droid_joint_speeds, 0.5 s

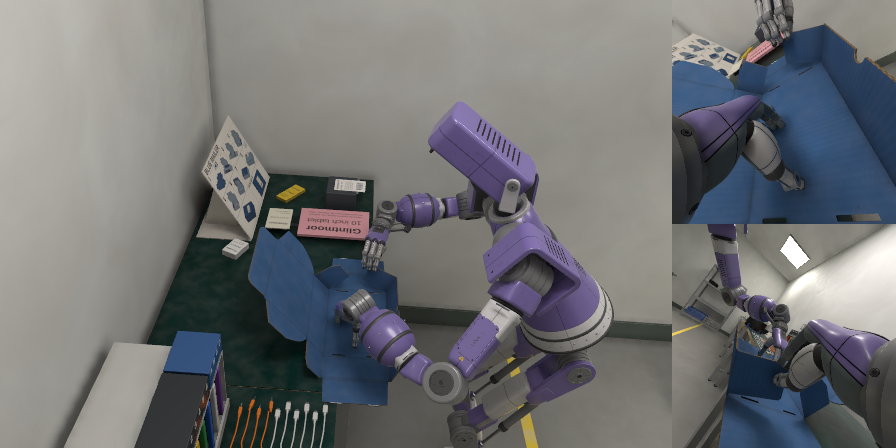R joints 27 49 -9 104 128 -61 -85, 409 -155 863, 17 69 -71, 15 69 71, 12, tips 15 33 125, 21 60 125, 4 60 125, -12 60 122. L joints 64 35 -47 104 66 -68 -29, 467 53 796, 1 -1 -100, -27 96 -1, 87, tips 16 5 124, 21 -93 125, 4 -101 124, -12 -90 122. Torso joints 393. Base. Camera 479 1323 2065, 3 -82 -58, -100 -6 4

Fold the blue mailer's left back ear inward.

[-0.01, 0.03, 0.03, 0.05, 0.01, 0.01, 0.04, 0.89, 0.000, 0.000, 0.000, 0.000, 0.000, 0.000, 0.000, 0.000, 0.000, 0.000, 0.000, 0.000, 0.00, 0.00, 0.00, 0.00, 0.00, 0.00, 0.00, 0.95, 0.006, -0.096, -0.021, 0.000, 0.053, -0.004, 0.000, 0.042, -0.003, 0.000, 0.000, 0.000, 0.000, 0.000, 0.000, 0.000]
